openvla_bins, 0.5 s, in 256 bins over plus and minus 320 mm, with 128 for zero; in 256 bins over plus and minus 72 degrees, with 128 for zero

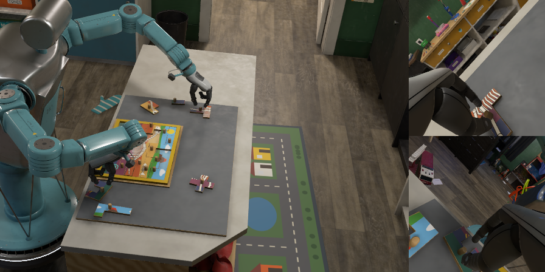R -334 149 1760, -6 79 61, -100 -6 -1, 13, tips 15 27 125, 15 67 126, 6 43 74. L -15 -132 2170, -5 79 61, -97 -18 15, 13, tips 15 -27 125, 15 -66 126, 6 -44 74. Base. Camera 1271, 6 -79 -61

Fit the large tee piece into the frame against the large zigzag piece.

127 130 129 128 128 128 35 128 128 128 128 128 128 128 128 128 128 128 128 128 128 128 36 128 128 128 128 128 128 128 128 128 128 128 128
